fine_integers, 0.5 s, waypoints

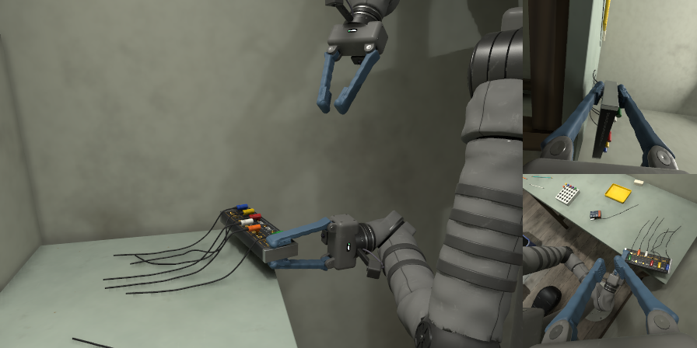R 327 271 312, -9 64 -77, 99 14 0, 18. L 378 380 49, 42 90 5, -5 -3 100, 24. Camera -161 899 417, 71 -65 -28, -69 -73 -5
32698,27072,31246,-16722,-19202,-6072,1813,37752,38036,4886,3935,19201,19990,2383

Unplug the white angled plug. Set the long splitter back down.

32689,27071,31254,-16727,-19208,-6062,1813,36576,36394,2607,3693,19380,20038,14
